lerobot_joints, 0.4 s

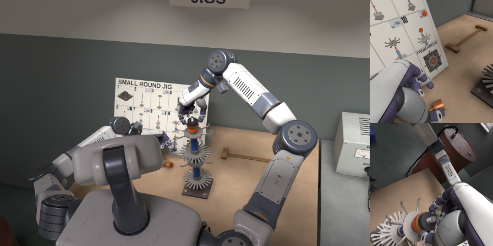R joints 104 20 -77 72 128 -89 -53, 518 3 336, 0 1 -100, -40 92 1, 23, tips 15 20 124, 15 74 126, 6 43 74, -10 40 66, -21 40 59. L joints 52 45 -51 86 93 -58 9, 603 158 73, -25 -51 -82, -90 44 0, 25, tips 15 -19 124, 15 -75 125, 6 -44 74, -10 -41 66, -21 -39 60. Torso joints 631. Base. Camera -361 -301 1075, 73 27 -63, 29 -95 -8
{"right_j1.pos": 103.7, "right_j2.pos": 19.6, "right_j3.pos": -76.5, "right_j4.pos": 71.8, "right_j5.pos": 128.2, "right_j6.pos": -89.2, "right_j7.pos": -52.8, "right_grip.pos": 24, "right_thumb_x.pos": 15.1, "right_thumb_y.pos": 20.4, "right_thumb_z.pos": 124.3, "right_index_x.pos": 15.0, "right_index_y.pos": 74.0, "right_index_z.pos": 125.8, "right_middle_x.pos": 6.0, "right_middle_y.pos": 43.2, "right_middle_z.pos": 74.0, "right_ring_x.pos": -9.6, "right_ring_y.pos": 40.3, "right_ring_z.pos": 66.1, "right_little_x.pos": -21.1, "right_little_y.pos": 39.5, "right_little_z.pos": 59.1, "left_j1.pos": 52.4, "left_j2.pos": 45.3, "left_j3.pos": -50.5, "left_j4.pos": 85.7, "left_j5.pos": 93.1, "left_j6.pos": -57.5, "left_j7.pos": 8.6, "left_grip.pos": 26, "left_thumb_x.pos": 15.1, "left_thumb_y.pos": -18.9, "left_thumb_z.pos": 124.2, "left_index_x.pos": 15.3, "left_index_y.pos": -74.7, "left_index_z.pos": 125.4, "left_middle_x.pos": 6.3, "left_middle_y.pos": -43.6, "left_middle_z.pos": 73.8, "left_ring_x.pos": -9.6, "left_ring_y.pos": -40.6, "left_ring_z.pos": 66.1, "left_little_x.pos": -21.0, "left_little_y.pos": -39.0, "left_little_z.pos": 59.6, "t1.pos": 631.4, "forward.pos": 0.0, "left.pos": 0.0, "turn_left.pos": 0.0}

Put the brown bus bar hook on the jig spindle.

{"right_j1.pos": 102.9, "right_j2.pos": 12.6, "right_j3.pos": -74.9, "right_j4.pos": 61.0, "right_j5.pos": 130.7, "right_j6.pos": -102.5, "right_j7.pos": -70.4, "right_grip.pos": 24, "right_thumb_x.pos": 15.2, "right_thumb_y.pos": 20.0, "right_thumb_z.pos": 124.4, "right_index_x.pos": 14.9, "right_index_y.pos": 73.0, "right_index_z.pos": 125.8, "right_middle_x.pos": 5.8, "right_middle_y.pos": 43.7, "right_middle_z.pos": 73.7, "right_ring_x.pos": -9.7, "right_ring_y.pos": 40.3, "right_ring_z.pos": 65.6, "right_little_x.pos": -21.2, "right_little_y.pos": 38.7, "right_little_z.pos": 59.8, "left_j1.pos": 52.4, "left_j2.pos": 45.3, "left_j3.pos": -50.5, "left_j4.pos": 85.7, "left_j5.pos": 93.1, "left_j6.pos": -57.5, "left_j7.pos": 8.6, "left_grip.pos": 27, "left_thumb_x.pos": 15.2, "left_thumb_y.pos": -18.7, "left_thumb_z.pos": 124.2, "left_index_x.pos": 15.4, "left_index_y.pos": -73.8, "left_index_z.pos": 125.4, "left_middle_x.pos": 6.3, "left_middle_y.pos": -44.3, "left_middle_z.pos": 73.3, "left_ring_x.pos": -9.7, "left_ring_y.pos": -40.7, "left_ring_z.pos": 66.1, "left_little_x.pos": -20.8, "left_little_y.pos": -38.9, "left_little_z.pos": 59.6, "t1.pos": 631.5, "forward.pos": 0.0, "left.pos": -0.2, "turn_left.pos": 0.0}
